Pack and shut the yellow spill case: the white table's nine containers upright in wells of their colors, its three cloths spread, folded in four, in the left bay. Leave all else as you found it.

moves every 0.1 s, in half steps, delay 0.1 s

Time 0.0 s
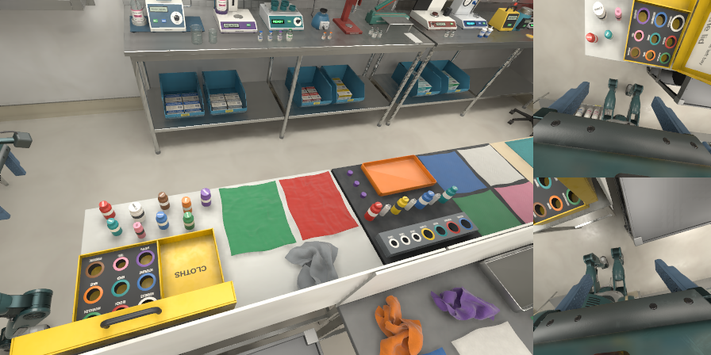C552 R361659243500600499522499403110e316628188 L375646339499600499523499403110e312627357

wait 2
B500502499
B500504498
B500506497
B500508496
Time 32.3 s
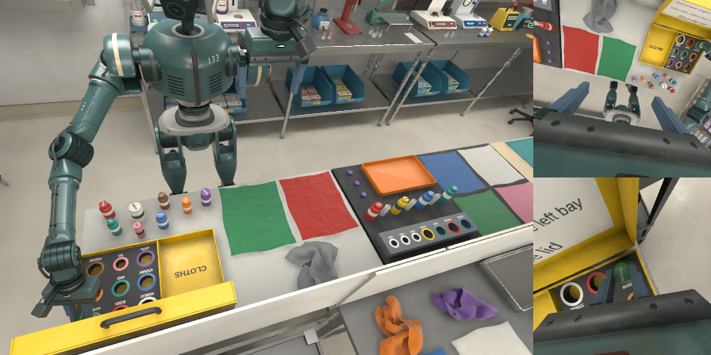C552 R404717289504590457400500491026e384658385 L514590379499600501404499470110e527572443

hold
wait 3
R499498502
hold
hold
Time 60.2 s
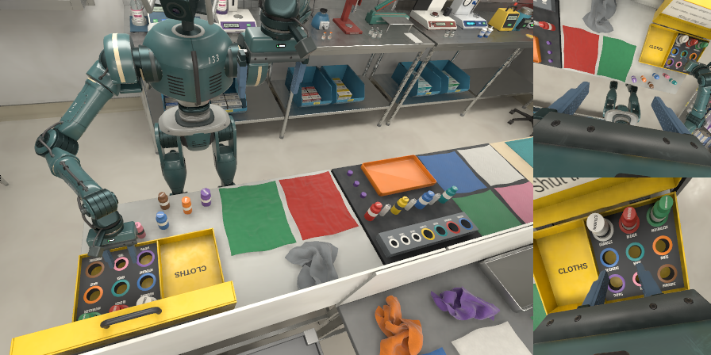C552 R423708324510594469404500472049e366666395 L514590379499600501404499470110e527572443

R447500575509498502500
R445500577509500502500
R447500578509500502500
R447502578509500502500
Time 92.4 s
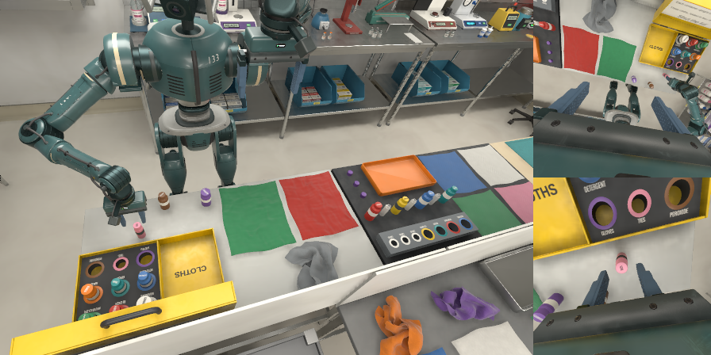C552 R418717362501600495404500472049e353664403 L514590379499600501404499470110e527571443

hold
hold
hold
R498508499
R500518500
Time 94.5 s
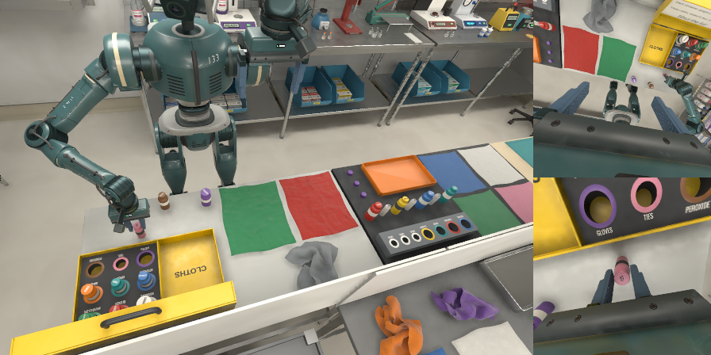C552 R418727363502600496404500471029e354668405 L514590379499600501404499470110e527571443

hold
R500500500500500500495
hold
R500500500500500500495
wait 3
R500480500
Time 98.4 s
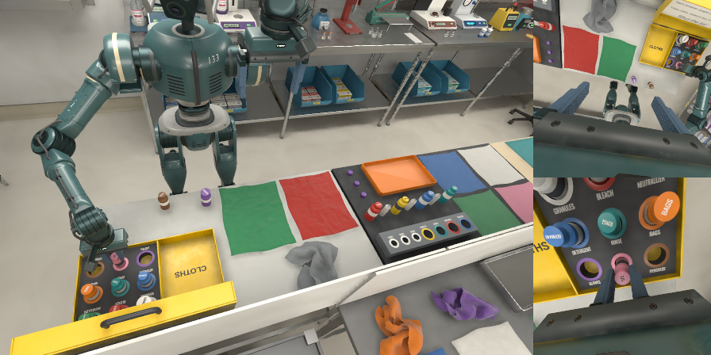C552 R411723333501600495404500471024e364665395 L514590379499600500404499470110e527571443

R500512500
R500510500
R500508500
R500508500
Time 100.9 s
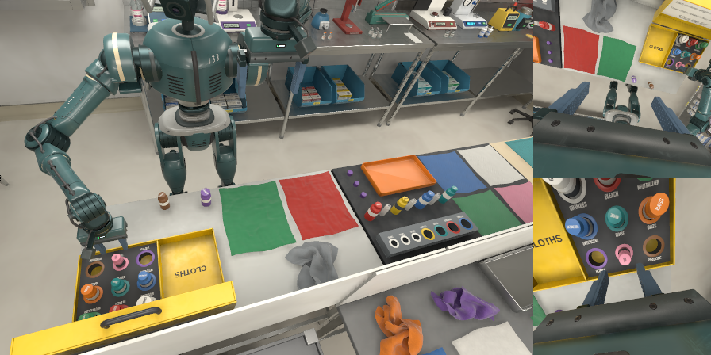C552 R413711338502600495405500470049e361662396 L514590379499600501404499470110e527571443

R527494583500492500500
R528498584500492500500
R528498584501492498500
R528496584501492498500
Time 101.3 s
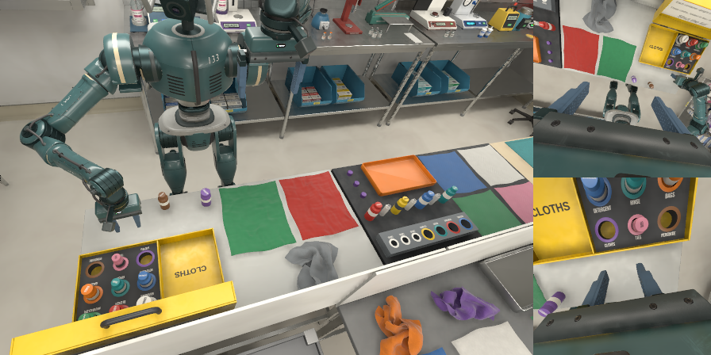C552 R419709356501600495407499464049e356663400 L514590379499600501404499470110e527571443

R527496583502492501500
R527498583502492501500e496504505
R530496583501492498500
R530496583501492498500
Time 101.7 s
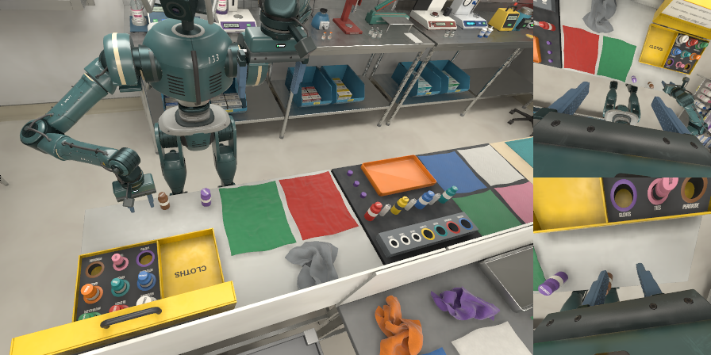C552 R425708374502600495409499459049e354664402 L514590379499600501404499470110e527572443

R528502581502490501500
R523524569
R517546551501498498500
R508550528
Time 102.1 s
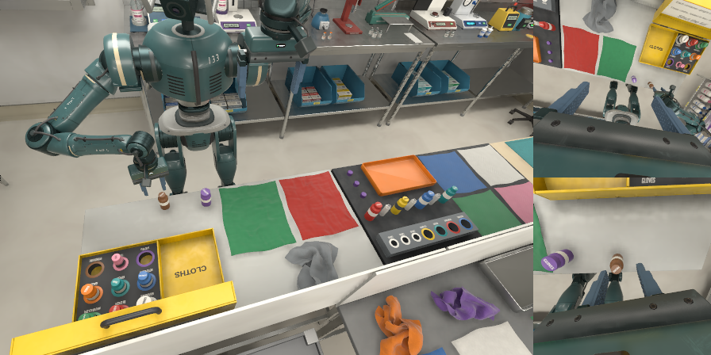C552 R430709390502600495412499453049e356668403 L514590379499600501404499470110e527572443

R502538510
R500520500
hold
hold
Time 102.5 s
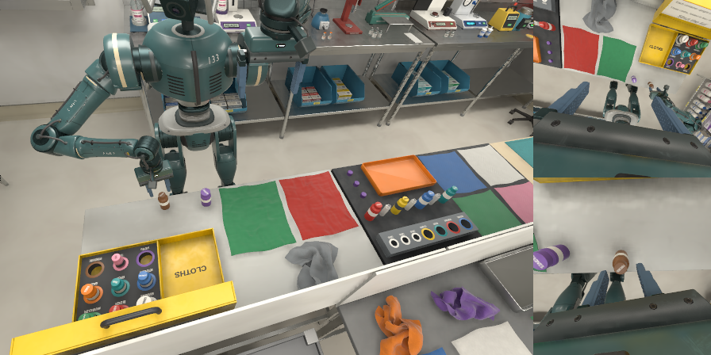C552 R431718395502600496412500453049e356671406 L514590379499600501404499470110e527572443

R500500500
R500502500
R502508501
R503516500
R503528500499498502500
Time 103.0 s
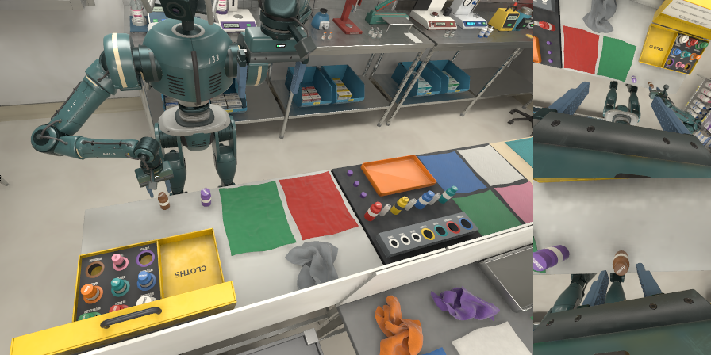C552 R432719395503600496412500453049e356672406 L514590379499600500404499470110e527572443

R502534501
R502530501
R502520501
hold
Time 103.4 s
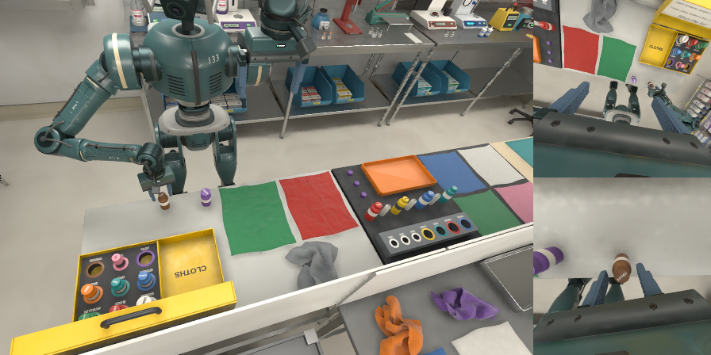C552 R432726395502600495412499452049e357674407 L514590379499600500404499470110e527572443

hold
hold
R500500500500500500495
hold
R500500500500500500495
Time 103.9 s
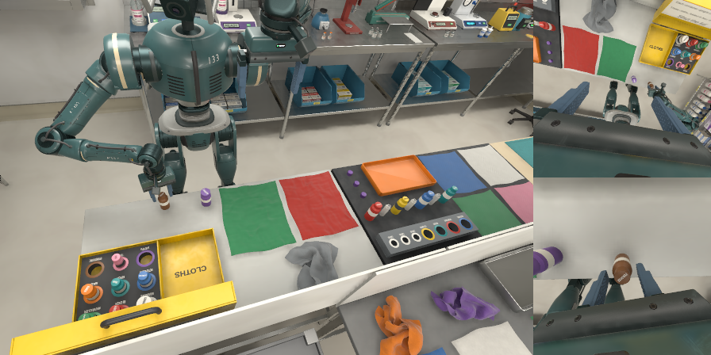C552 R432726395502600495412499452045e357674407 L514590379499600500404499470110e527572443

hold
R500500500500500500495
hold
R500500500500500500495
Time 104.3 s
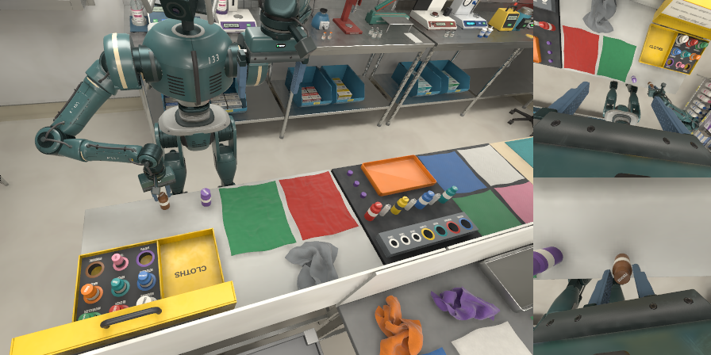C552 R432726395502600495412499452035e357674407 L514590379499600500404499470110e527572443

hold
R500500500500500500495
hold
R500500500500500500495
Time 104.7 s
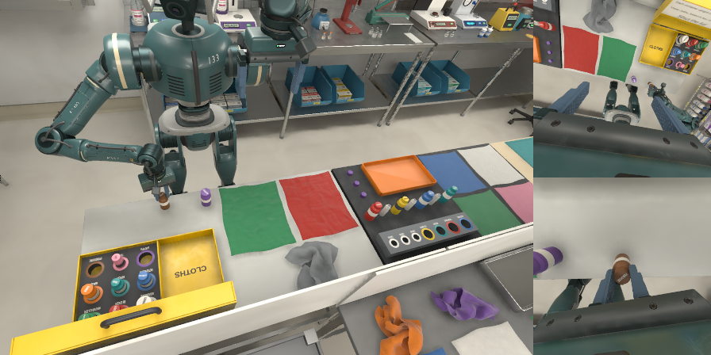C552 R432726395502600495412499452025e357674407 L514590379499600500404499470110e527572443

hold
hold
R500500500500500500505
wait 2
R498482499
R498460499
R500434497
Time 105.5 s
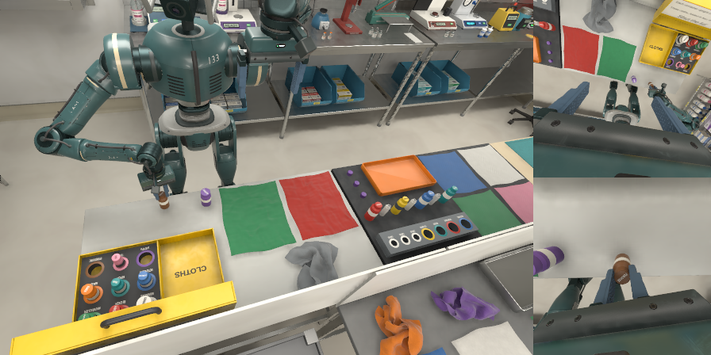C552 R432725395502600495412500452024e357674407 L514590379499600501404499470110e527572443

R497420495
R487424478
R474438457500502500500
R464462438500506500500
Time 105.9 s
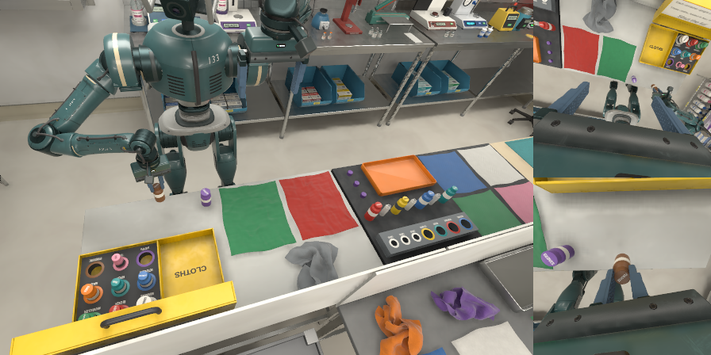C552 R430708392502600495412500453024e356669403 L514590379499600500404499470110e527572443

R457484427500508500500
R455496423500508500500
R455498423500508500500
R455496423500508500500
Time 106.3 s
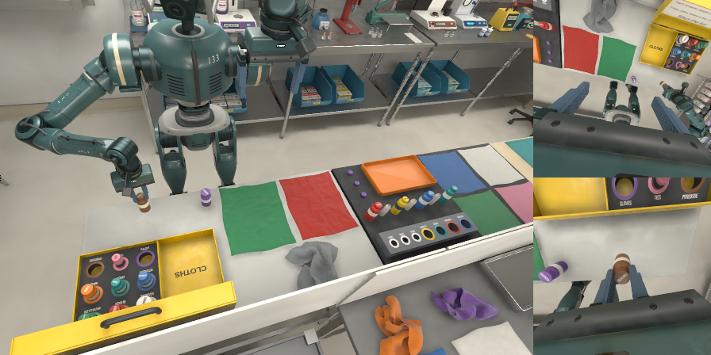C552 R421704376502600496409500458024e351662404 L514590379499600500404499470110e527572443

R455496423500506500500
R455498423499506502500
R455498423499506502500e498484493
R455496423500508500500
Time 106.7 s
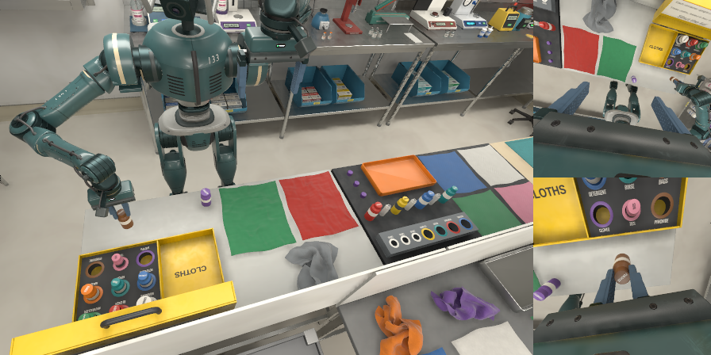C552 R412704361502600496408500462024e349659404 L514590379499600500404499470110e527572443

R455496423500508500500
R455498423498506499500
R455498423497506500500
R457500424499508502500
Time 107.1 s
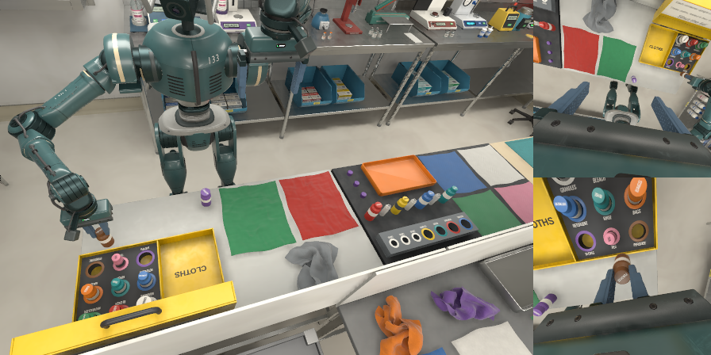C552 R401703342502600496406500467024e351657401 L514590379499600500404499470110e527572443

R459510428500508500500
R470538446
R482560466
R492560485
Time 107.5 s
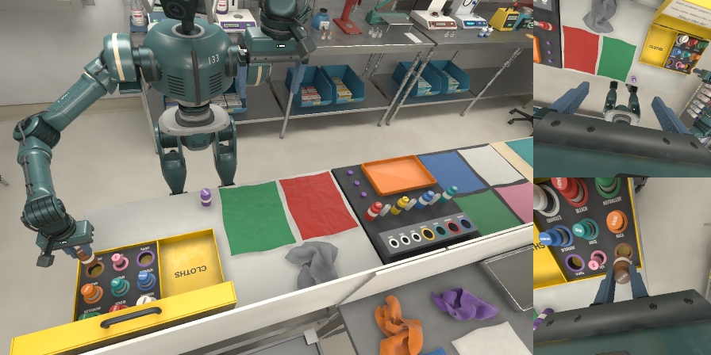C552 R394706329502600496404501471024e356657397 L514590379499600500404499470110e527572443

R498542496
R500522500
hold
hold
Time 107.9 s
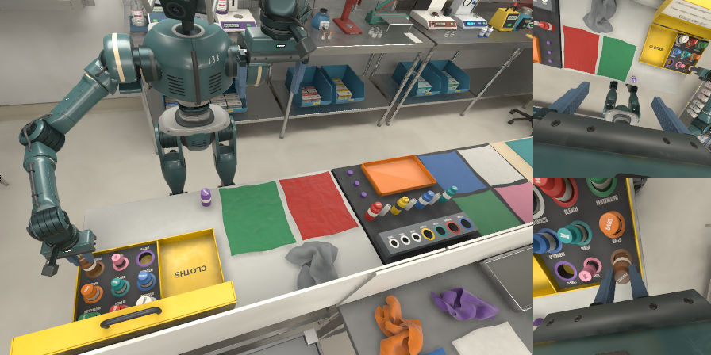C552 R393716327502600495404500471024e358660397 L514590379499600500404499470110e527572443

hold
R502498501
R504500501
hold
R503504500
R500506500
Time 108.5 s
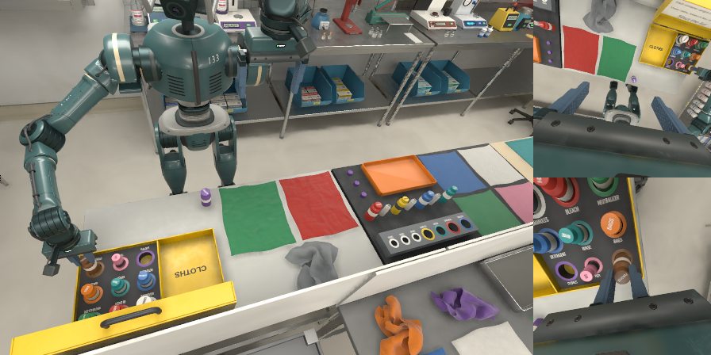C552 R393716328502600495404500471024e358661397 L514590379499600501404499470110e527572443

R500508500
R500510500
R500512500
R500512500
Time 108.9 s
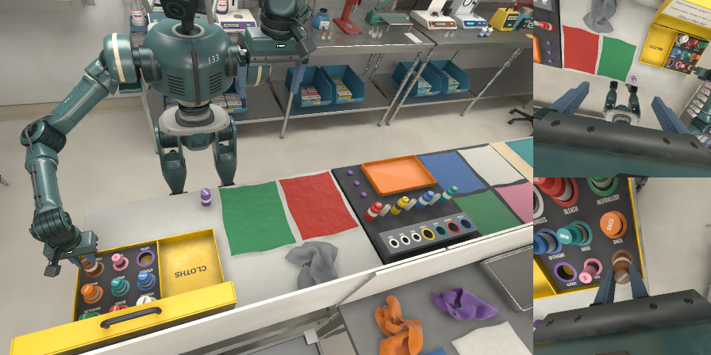C552 R393718327502600495404500471024e358661397 L514590379499600501404499470110e527572443

R500512500
R500510500
R500510500
R500510500
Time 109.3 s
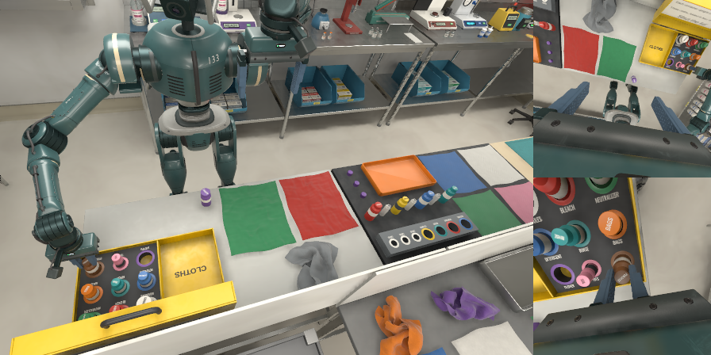C552 R393720327502600495404500471024e359662397 L514590379499600500404499470110e527572443

R500512500
R500510500
R500510500
R500508500
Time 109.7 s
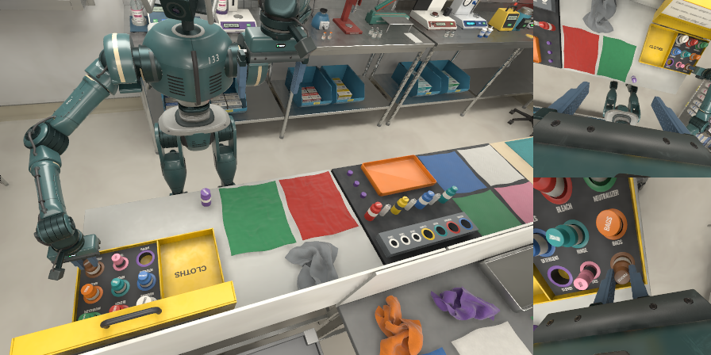C552 R393723327502600495404500471024e359663397 L514590379499600500404499470110e527572443

R500508500
R500508500
R500500500
hold
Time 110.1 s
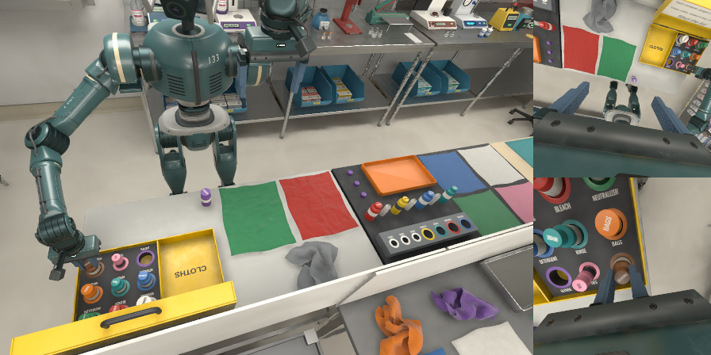C552 R393724327502600495404500471024e360663397 L514590379499600500404499470110e527572443

hold
hold
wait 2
R500500500500500500517
hold
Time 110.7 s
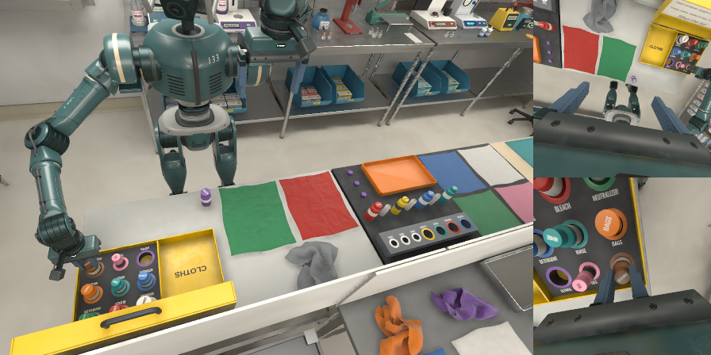C552 R393724327502600495404500471024e360663397 L514590379499600500404499470110e527572443

hold
hold
hold
hold
R500480500
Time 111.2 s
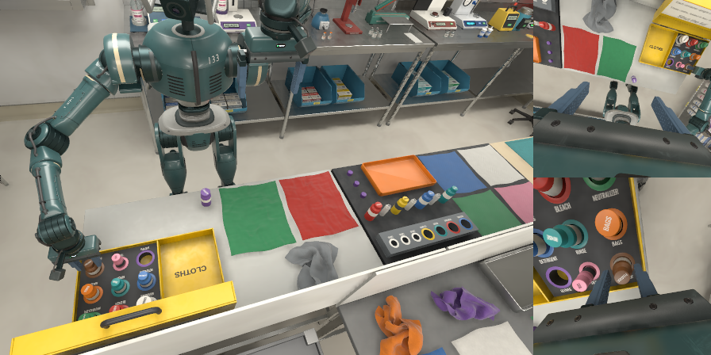C552 R393724327502600495404500471041e360663397 L514590379499600500404499470110e527572443

R502458501
R509438508
R519430518500500500516
R537448537500498500500
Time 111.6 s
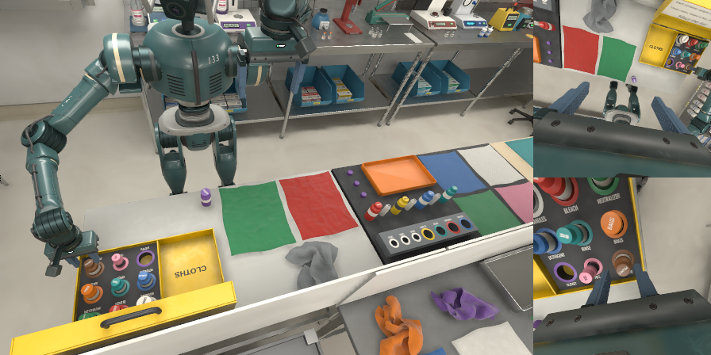C552 R394716328502600495404500471041e358661397 L514590379499600501404499470110e527572443

R554476554500496500500
R563494561502496501500
R565498563502496501500
R568500563500494500500
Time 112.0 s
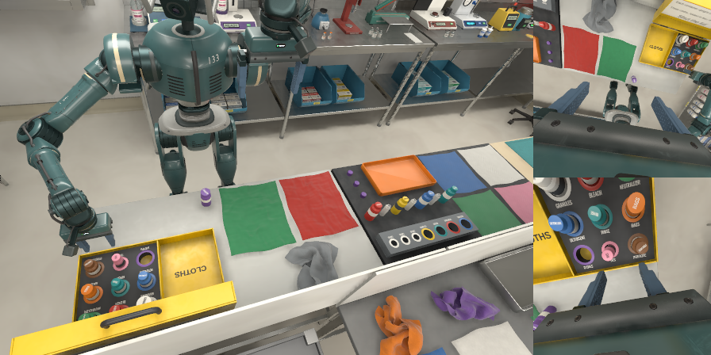C552 R404709338501600495405500469057e356661399 L514590379499600501404499470110e527572443

R566502564500494500500
R566502564501496498500
R566500564501496498500e518512494
R566500561500494500500e523512491
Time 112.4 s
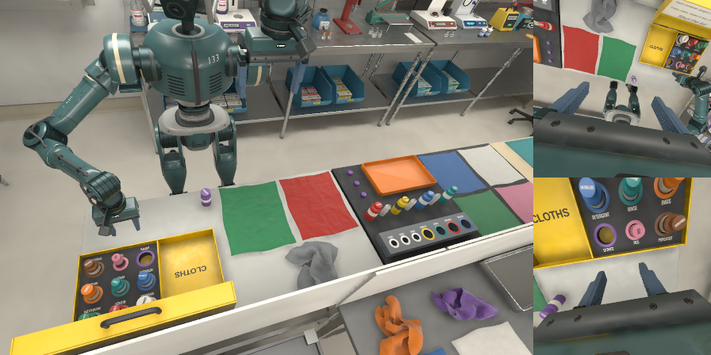C552 R419709352502600495406500466057e358664399 L514590379499600501404499470110e527572443

R566500561500494500500
R566500564
R566500564501496498500
R566500561500494500500
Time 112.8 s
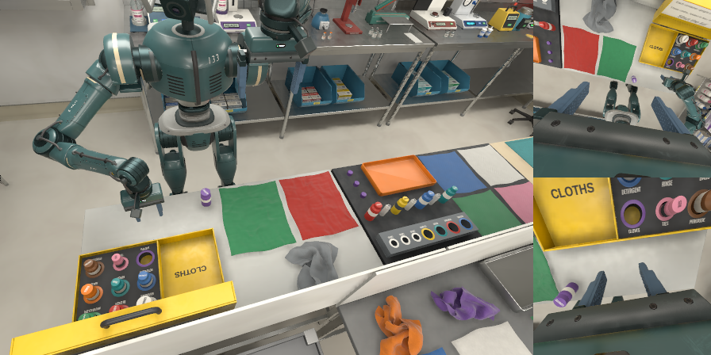C552 R433709366502600495407500462057e364668397 L514590379499600501404499470110e527571443

R566500561500494500500e547510482
R566500561500496500500e548496475
R566500564500496500500e550486472
R566500564501494498500e558492475
